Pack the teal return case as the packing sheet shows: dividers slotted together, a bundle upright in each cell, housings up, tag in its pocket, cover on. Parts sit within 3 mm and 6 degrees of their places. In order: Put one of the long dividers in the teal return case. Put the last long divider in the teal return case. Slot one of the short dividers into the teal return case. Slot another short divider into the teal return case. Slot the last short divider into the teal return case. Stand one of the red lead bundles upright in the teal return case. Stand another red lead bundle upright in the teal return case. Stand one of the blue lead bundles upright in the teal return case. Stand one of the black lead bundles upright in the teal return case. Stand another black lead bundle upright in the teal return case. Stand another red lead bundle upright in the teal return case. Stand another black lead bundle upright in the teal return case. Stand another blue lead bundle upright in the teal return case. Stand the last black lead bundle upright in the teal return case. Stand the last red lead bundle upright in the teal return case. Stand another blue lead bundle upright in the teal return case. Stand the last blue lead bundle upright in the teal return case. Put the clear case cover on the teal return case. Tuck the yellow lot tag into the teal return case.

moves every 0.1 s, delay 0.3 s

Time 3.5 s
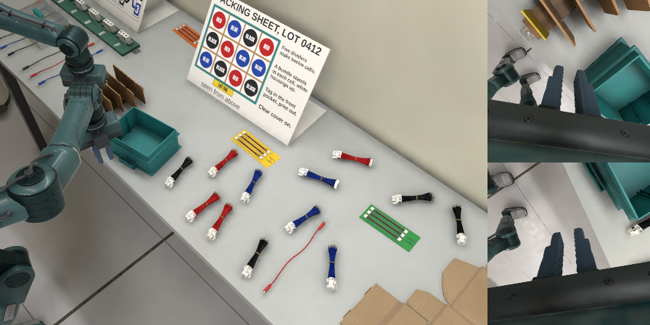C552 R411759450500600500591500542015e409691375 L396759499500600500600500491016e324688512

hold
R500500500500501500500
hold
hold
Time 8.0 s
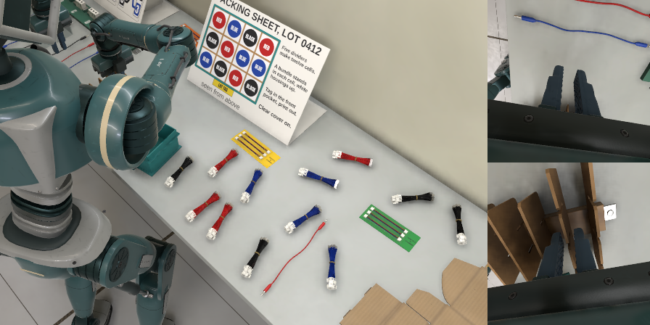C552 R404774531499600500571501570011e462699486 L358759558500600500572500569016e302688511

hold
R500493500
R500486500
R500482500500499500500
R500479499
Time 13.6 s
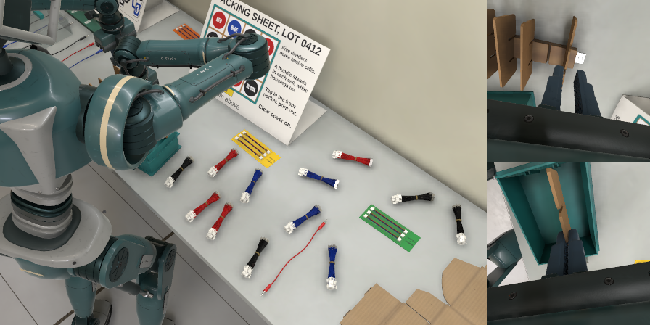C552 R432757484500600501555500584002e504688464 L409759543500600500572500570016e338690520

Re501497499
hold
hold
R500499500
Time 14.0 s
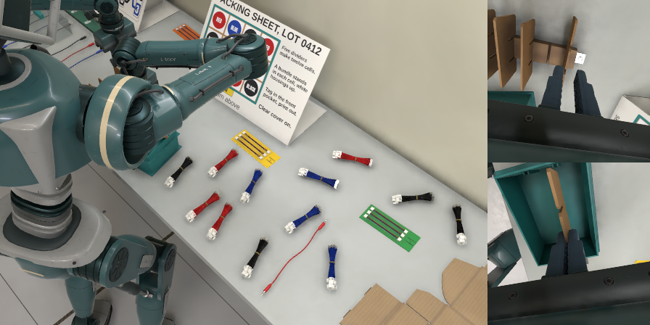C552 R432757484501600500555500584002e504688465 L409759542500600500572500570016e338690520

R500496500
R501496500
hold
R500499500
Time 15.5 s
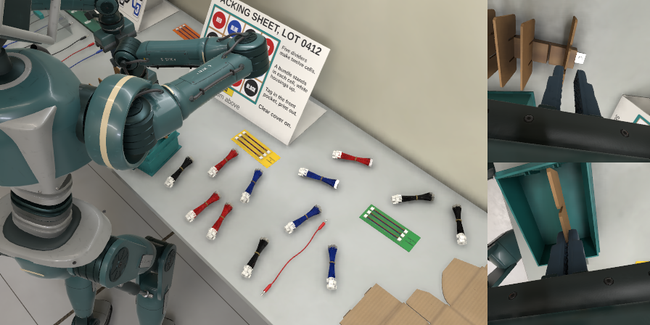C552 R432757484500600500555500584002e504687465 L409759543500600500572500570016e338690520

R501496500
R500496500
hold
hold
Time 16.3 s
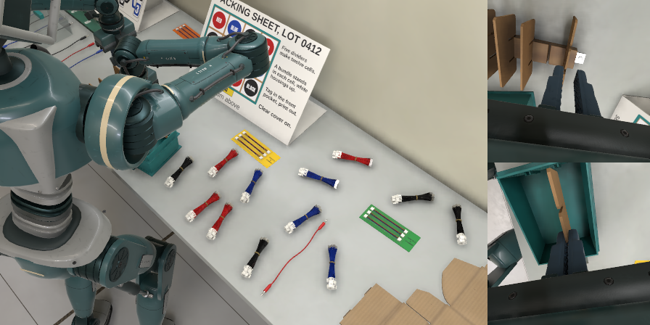C552 R432756484500600501555500584002e504687465 L409759543500600500572500570016e338690520

R500506499
R500505500
hold
R501503499
hold
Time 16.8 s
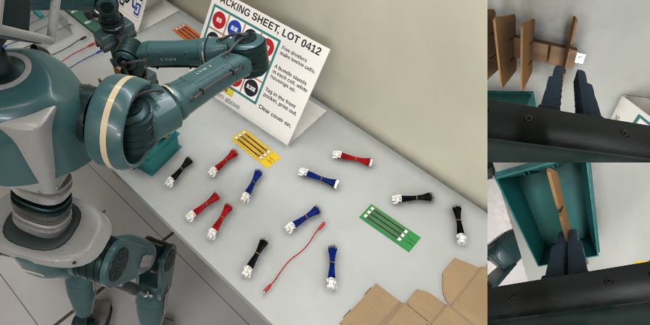C552 R432757484500600500555500584002e504688465 L409759543500600500572500570016e338690520

hold
R501499500
R501496500
R500496500
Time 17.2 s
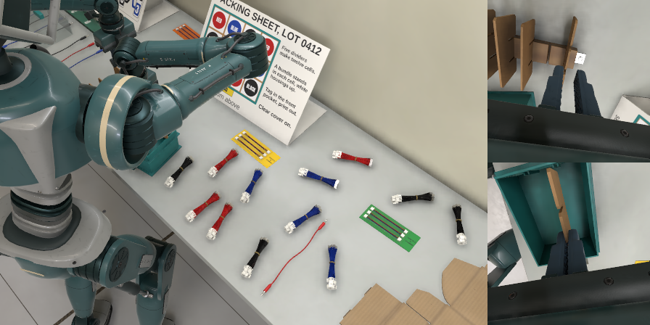C552 R432758484500600500555500584002e503688465 L409759543500600500572500570016e338690520

hold
hold
hold
hold
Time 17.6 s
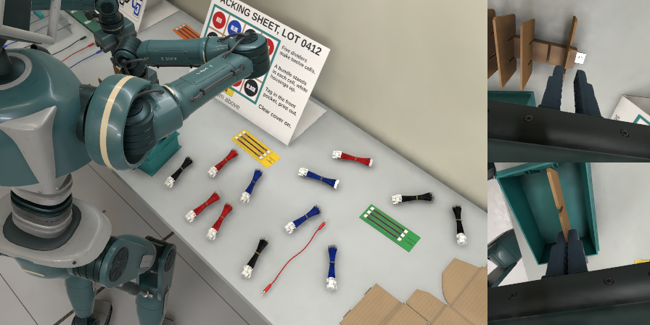C552 R432756484500600501555500584002e504687464 L409759542500600500572500570016e338690520

R499501500
R499504500
R500507500
hold
R501503499501500501500
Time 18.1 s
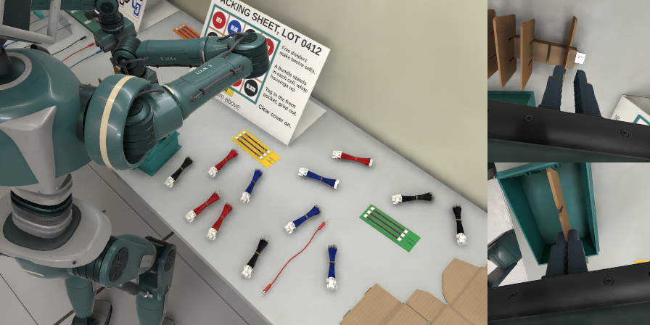C552 R431757484500600501555500584002e504687465 L409759543500600500572500570016e338690520

R501503499
hold
R500503500
R500498500
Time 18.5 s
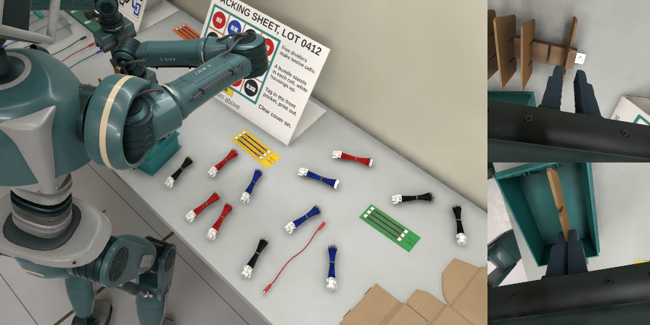C552 R431757484500600501555499584002e504688465 L409759543500600500572500570016e338690520

R500492500
R499491501
R497494502
R498497502
hold
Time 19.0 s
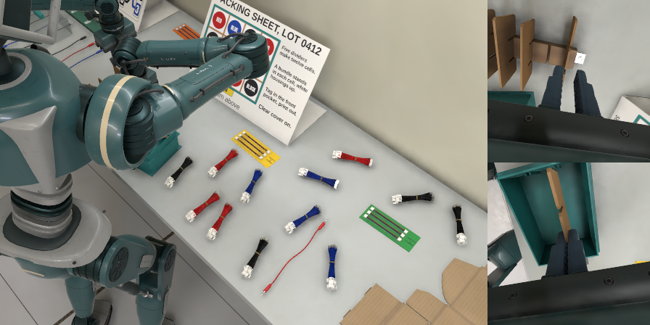C552 R431756484499600501555500584002e504687464 L409759543500600500572500570016e338690520

hold
hold
R500501501502500503500
R500502501503501505500
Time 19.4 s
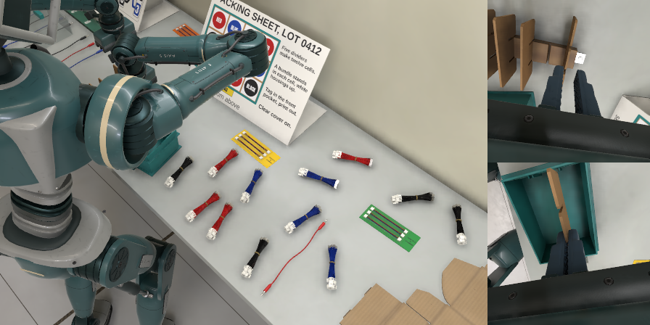C552 R431754485499600501555500584002e504686465 L409759543500600500572500570016e338690520

R500505500502501504500
R500507500
R500508500
R500508500
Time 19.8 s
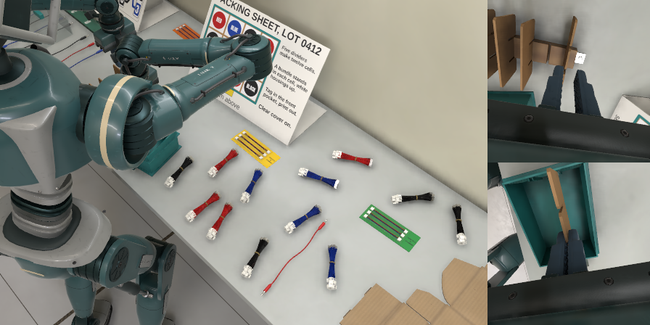C552 R431755485495600504556500583002e506687463 L409759543500600500572500570016e338690520

hold
hold
hold
R500495500
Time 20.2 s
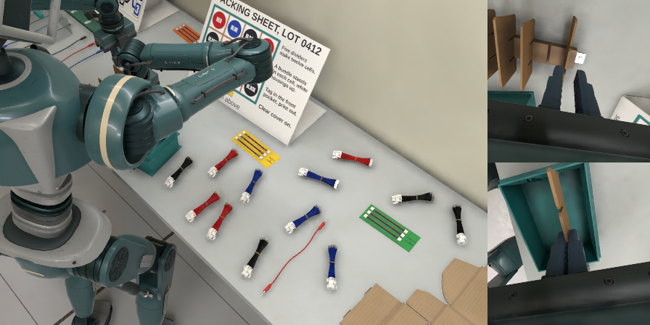C552 R431758485494600504556500583002e506689462 L409759542500600500572500570016e338690520

R500488500
R500490500
hold
hold
R499500499
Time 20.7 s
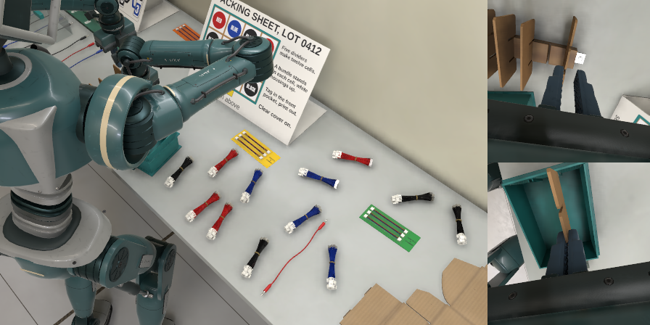C552 R431755485494600504556500583002e506688462 L409759543500600500572500570016e338690520

R499502499
R499505499
R500507500
R500507500
R500507500
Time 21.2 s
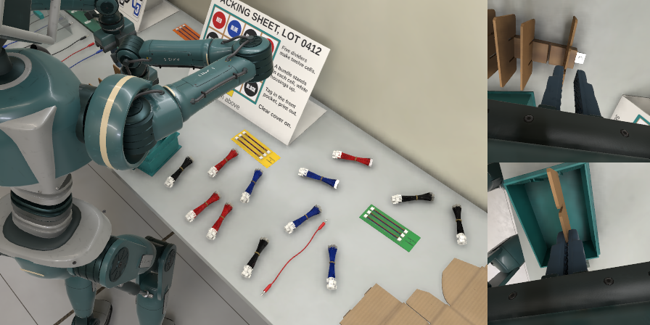C552 R431755485494600504556500583002e506688462 L409759543500600500572500570016e338690520

R500505500
hold
hold
R500494500
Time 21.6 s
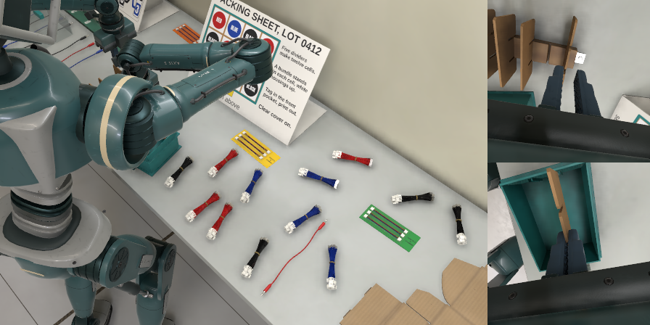C552 R431758485494600504556500583002e506689462 L409759542500600500572500570016e338690520

R500488500
R500490500
hold
hold
hold
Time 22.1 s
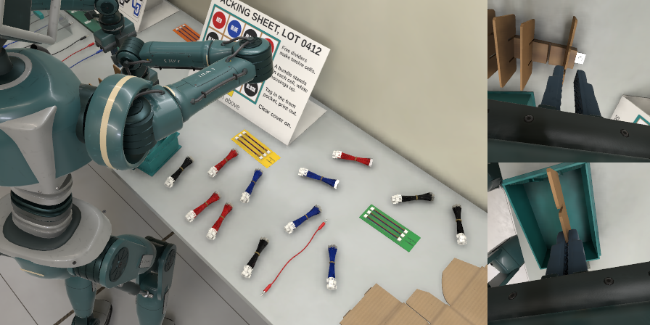C552 R431755485494600504556500583002e506688462 L409759543500600500572500570016e338690520

R500501500
R500502500
R500505500e501500500
R500507500e499500501
R500508501
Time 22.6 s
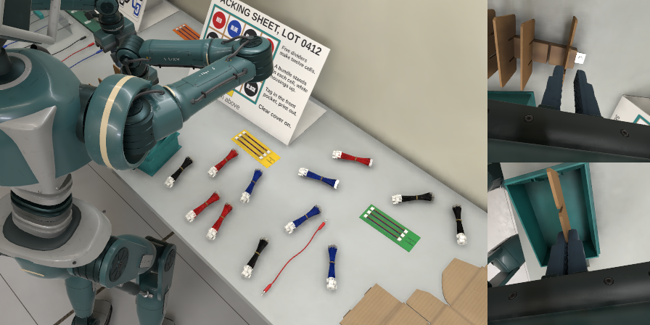C552 R431754485494600504556500583002e506688462 L409759543500600500572500570016e338690520

R500508500
hold
R500501500
hold
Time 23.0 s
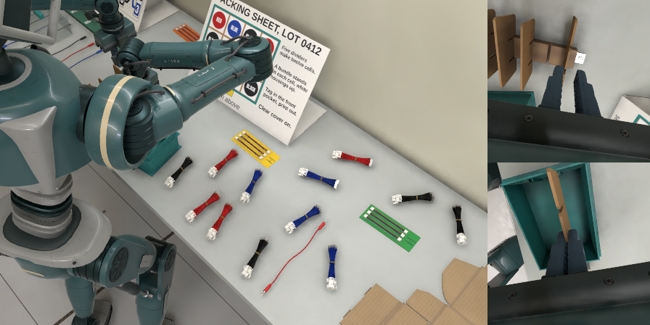C552 R431757485494600504556500583002e506688463 L409759543500600500572500570016e338690520

hold
R500512500 L504511494
R500524500 L507521489500499501500
R501530500 L506524491
R501531500 L503522496500499500500
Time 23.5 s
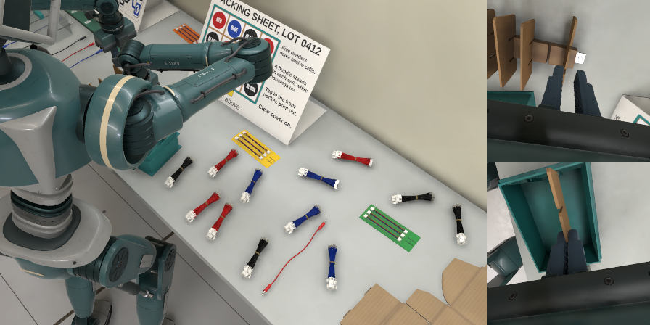C552 R431758485494600504556500583002e506689463 L409759543500600500572500570016e338690520

R500524500 L501520499
R500515500 L500518500
R500507500 L500511500
L500504500
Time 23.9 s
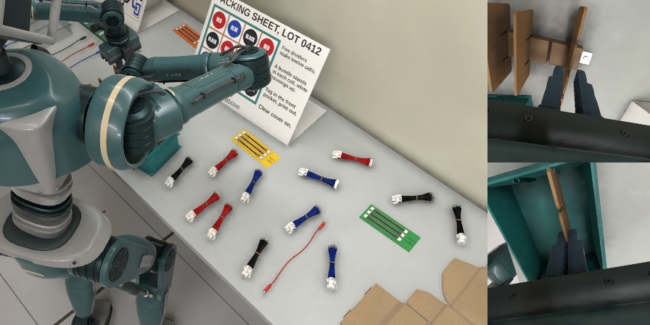C552 R431770485494600504556500583002e505696463 L411768539499600500571500571016e341695519

hold
L500500500500500500484
hold
hold
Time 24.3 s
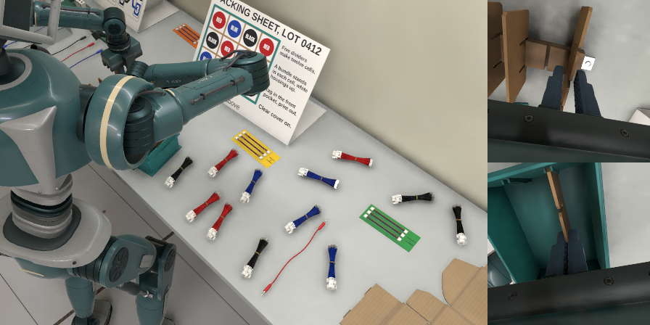C552 R431774485494600504556500583002e504698463 L411773539499600500570500571016e342698519

hold
hold
hold
R500500500500499500510
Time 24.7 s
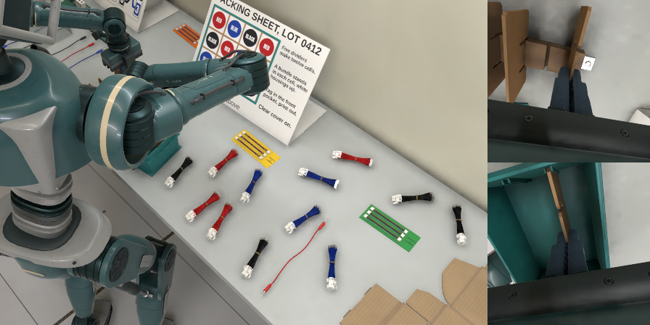C552 R430774485494600504556500583002e504698463 L411774539499600500570500571003e342698519

hold
R500500500500500500500
hold
R500494500
R500483500
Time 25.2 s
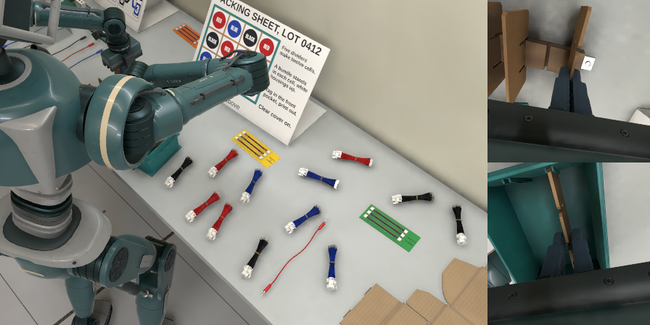C552 R430774485494600504555500583012e504698463 L411773539499600500570500571002e342698519

R502473501500501500500 L500496500
R505467502499502500500e505477498 L500489500
R513463505499504499504e509475493 L500483499
R522461509499505498500e513475487 L500481499
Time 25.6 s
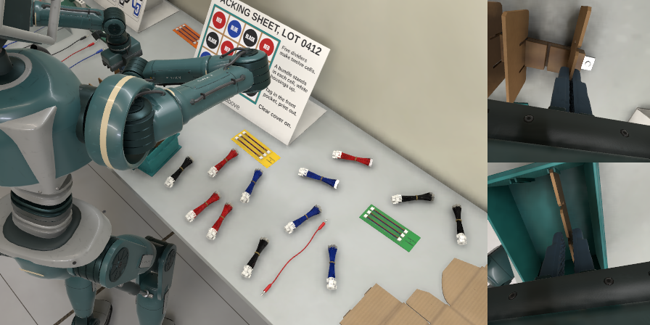C552 R431769485494600504556500583012e505697463 L411773539499600500570500571002e342698519

R530463512498506498500 L502477492500498500500e498486502
R536465516498506499500 L504472480500497500500e497482502
R539468517498505499500 L506473467500496500500
R541471517498505498500 L509478456499496500500
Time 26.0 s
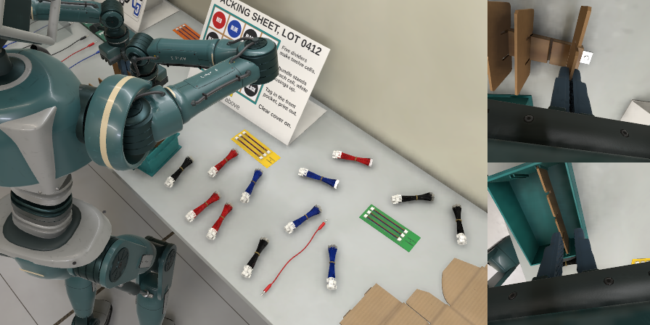C552 R438753488496600503561500580016e509686459 L411766539499600500570500571002e341695519

R540474517499506498500 L511483451499496500500
R537478515499505498500 L511488449499496500500
R527485510499503498500 L511492448499496500500e516495499
R513493505 L511494447499496500500e518495499
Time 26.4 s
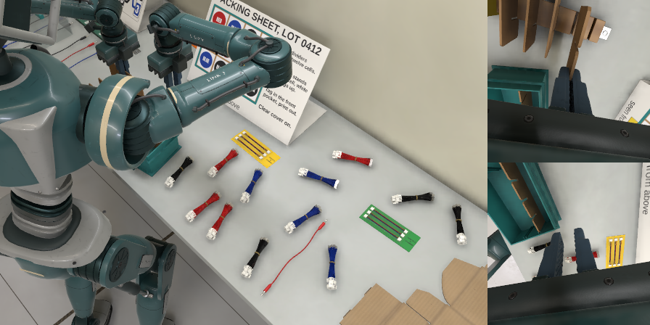C552 R455739496498600501567501574016e515679449 L415755523500600500566500575002e340689520

L510496448499496500500e523499497
L510497448499496500500e525502496
L511498450499496500500e527500495
L510500454499496500500
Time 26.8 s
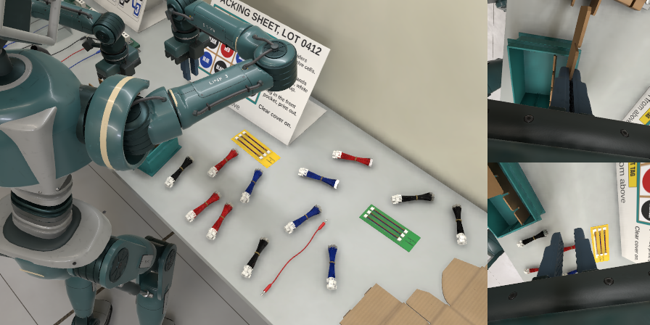C552 R465734499500600500570500571016e517677445 L420752500500600500561500579002e347687519

L507500467
L503500485500499500500
hold
hold
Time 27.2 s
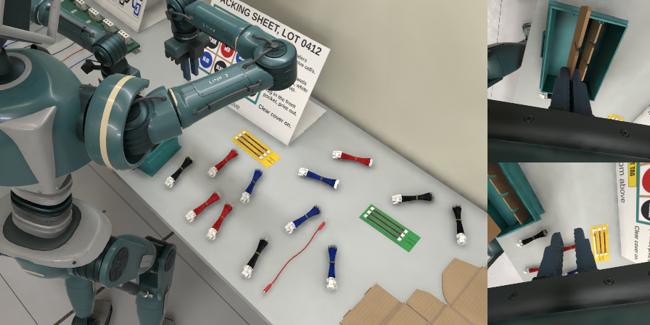C552 R465734500500600500570500571016e517677445 L425751479500600500556500583002e359687517

hold
L503508504
L506515507
L505514505
L502509501501500500500
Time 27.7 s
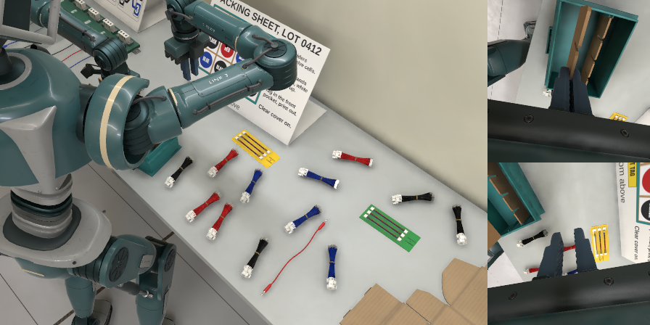C552 R465734500500600500570500571016e517677445 L425751477500600500556500583002e362687516

L500507500
L500507500
hold
hold
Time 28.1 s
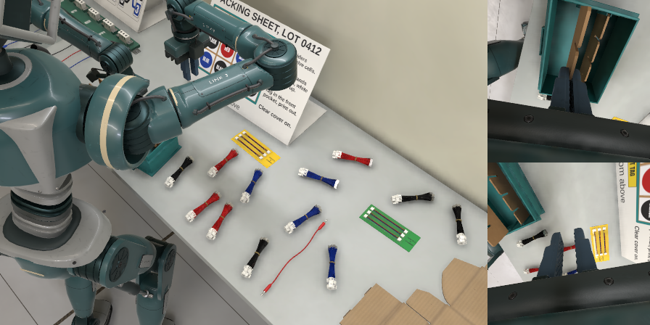C552 R465734500500600500570500571016e517677445 L427756479499600500556500583002e363690516

L500500500
hold
L500502500
L500512500
L500522500
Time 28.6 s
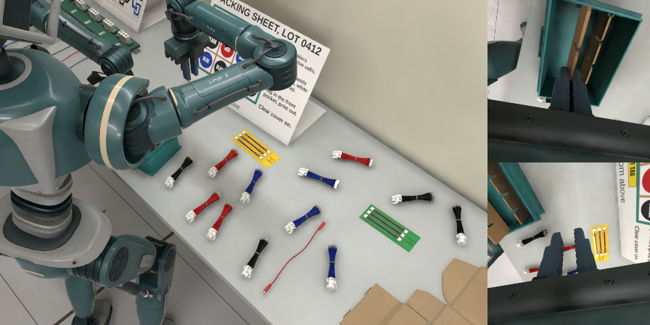C552 R465734500500600500570500571016e517677445 L427758479500600501556500583002e363691516

L500529500
L500531500
L500524500
L500515500
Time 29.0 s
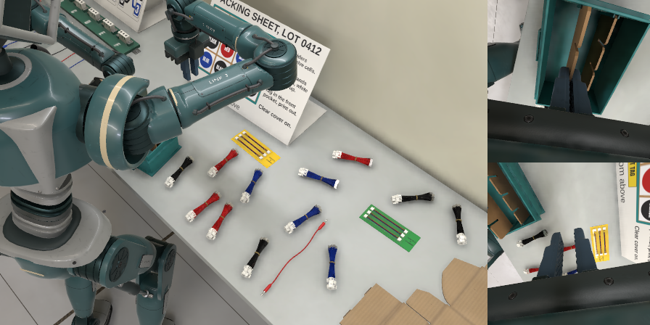C552 R465734500500600500570500571016e517677445 L427765479499600501556500583002e363694515

hold
L500501499
hold
hold
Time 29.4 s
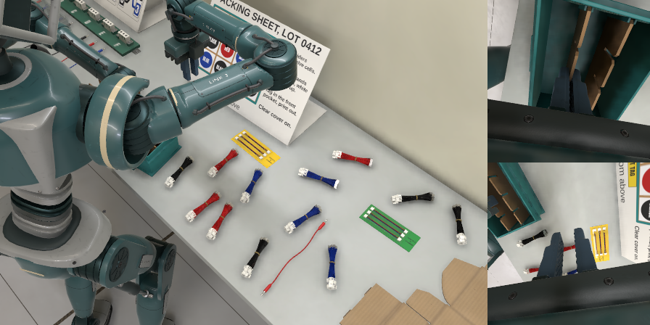C552 R465734500500600500570500571016e517677445 L427774479499600501556500583002e363700514

L500500500500500500510
hold
hold
hold
L500498500
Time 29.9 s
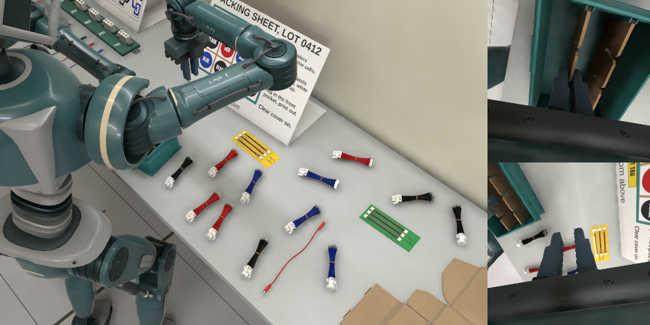C552 R465734500500600500570500571016e517677445 L427774479499600501556499583009e363700514

L500488500
L498479502e497485504
L489478507
R497501502 L479481514500502500504
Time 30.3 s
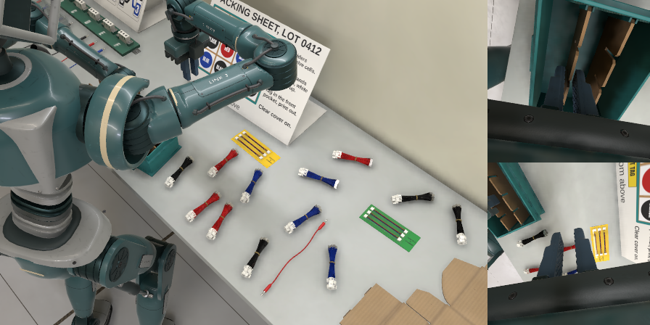C552 R465734500500600500570500571016e517677445 L427774479499600501556499583012e363700514

R483506508 L468486522500503500500
R469511515 L459491528500503500500
R459515520 L455494530499503500500
R454517522 L454495530499504500500
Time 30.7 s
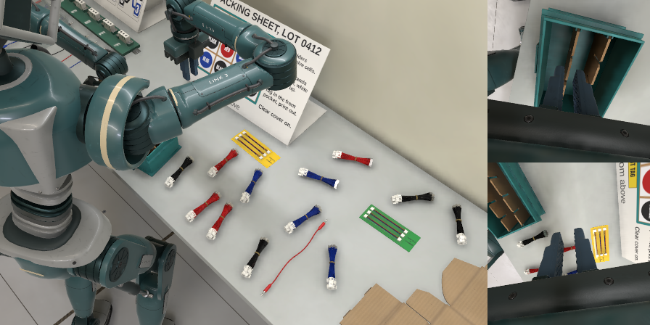C552 R464734500500600500570500571016e517677445 L420764483500600501557499582016e358694517

R453517521 L455496530500504501500e445487498
R454517521 L455497529500503501500
R454517522 L455497530500503500500
R453517522 L455498530500503500500
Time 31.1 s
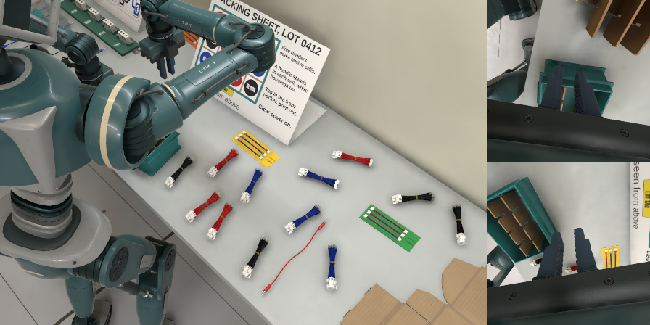C552 R445741509500600499570500571016e507679461 L400762496500600500562500579016e334690520

R453517522501501500500e457508527 L455498530501503501500
R454518521e454507525 L455498531501504501500
R454517522e452510521 L455498531500504500500
R454516522 L456498530500503500500
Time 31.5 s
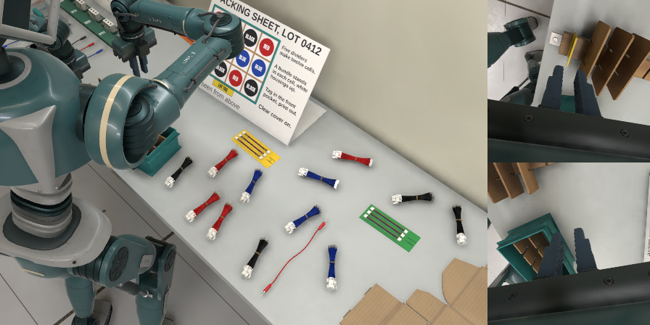C552 R427748517500600499570500571016e490683476 L383760508500600500565500576016e310686515

R458515520 L459499528500503501500
R465513517 L465499524500503501500
R480508510 L480499514
R494503503
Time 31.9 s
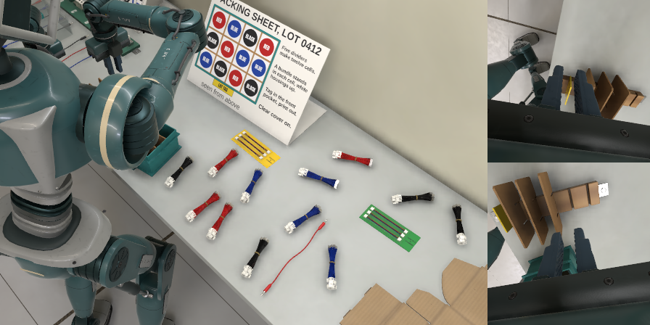C552 R403756527500600499571500571016e469688486 L360759523500600500569500572016e291684504

L500500500
R501499501
hold
hold
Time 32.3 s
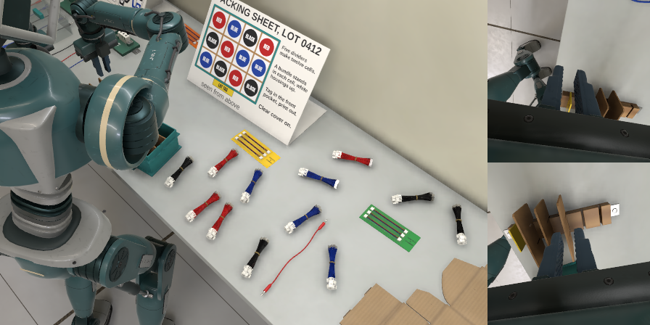C552 R396759530500600500571500571016e457691488 L352759528500600499571500571016e286684499

R503510491
R506520483
R506523486
R503523494500500501500
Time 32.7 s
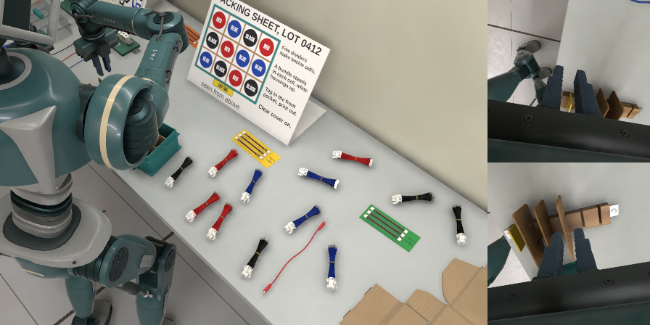C552 R396759530500600500571500571016e457691488 L352759528500600499571500571016e286684499

R501522498
R500520500
R500512500
hold
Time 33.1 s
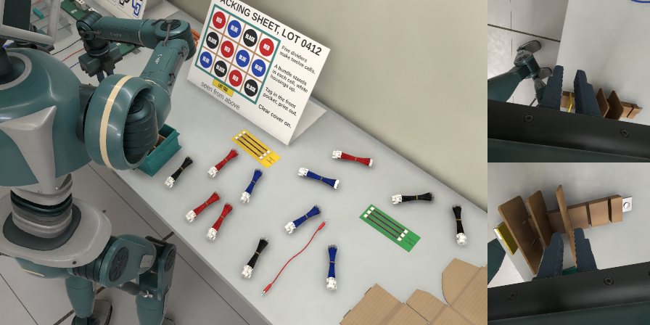C552 R398769525499600500571501571016e461695487 L352759528500600499571500571016e286684499

hold
R500500500500500500484
hold
hold
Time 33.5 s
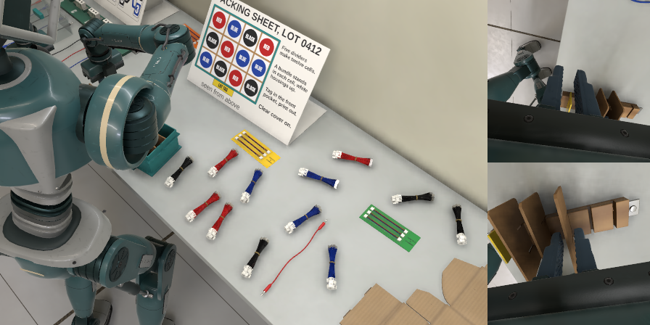C552 R398774525499600500571501571016e460698486 L352759528500600499571500571016e286684500

hold
hold
hold
R500493500
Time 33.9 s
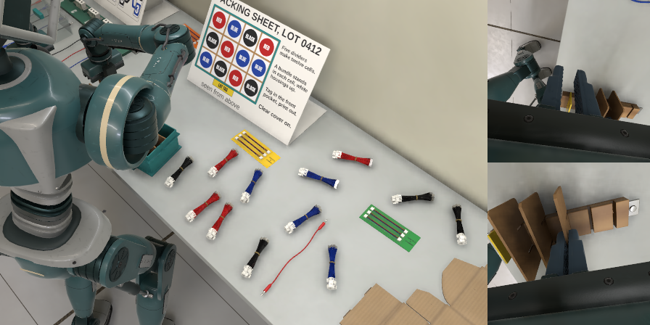C552 R398774525499600500571501571002e460698486 L352759528500600499571500571016e286684499

R500486500
R500482500500502500500
R500479500500504500500
R501470499500509500500
R502461497500515500500
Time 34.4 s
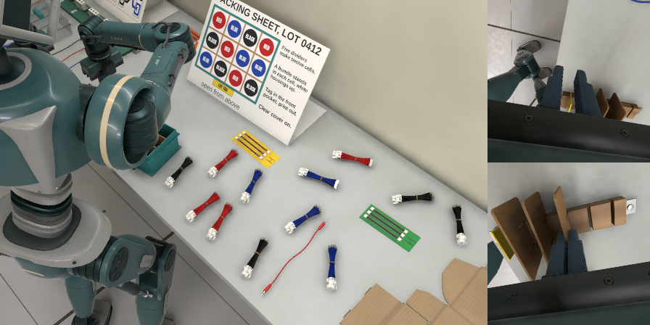C552 R398771525499600500571501571001e461696486 L352759528500600499571500571016e286684500

R503457495499517500500
R503456495499517500500
R504455494500518500500
R506456491500518500500 L502500499
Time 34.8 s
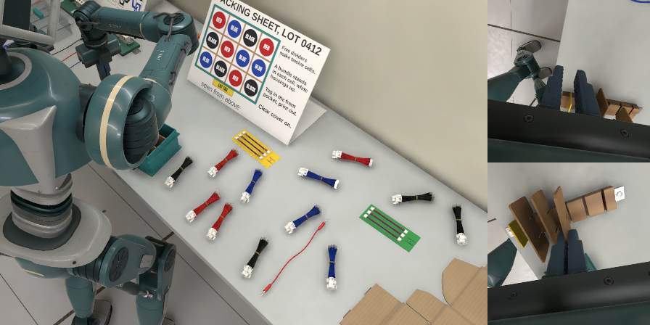C552 R398758525499600501580500560001e464689487 L352759528500600499571500571016e286684500

R510459486499518500500e506487499 L513500496e509497508
R513464481499518500500e518479492 L526500493e517496516
R519471474500518500500 L535499490
R523479469500517500500 L539499488
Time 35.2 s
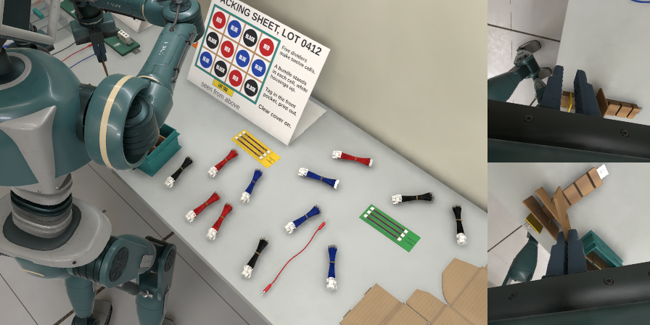C552 R400738522499600501593501536001e468679486 L353759527500600499571500571016e286684500

R525489466499517500500 L539500488
R526497465499518500500 L539500489
R526506464499518500500 L536500489
R525514465499517500500 L529500491e528500512
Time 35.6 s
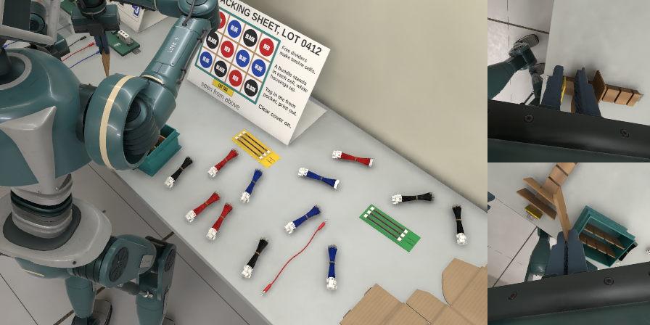C552 R408725511499600501600501510001e479671481 L367759523500600500571501571016e296684508

R522523469499518500500 L517500495e516499507
R519530473499518499500 Le505498502
R515536478499518499500
R513539482499517500500
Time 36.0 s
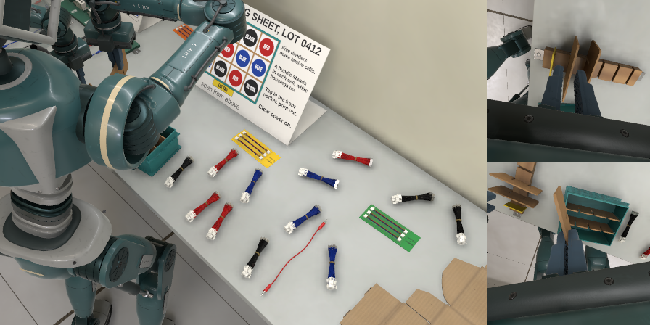C552 R420727496499600501598501483001e493670472 L382759519499600500571501571016e310684515

R510539487500516500500
R507535491500514500500
R504521495500509500500
hold
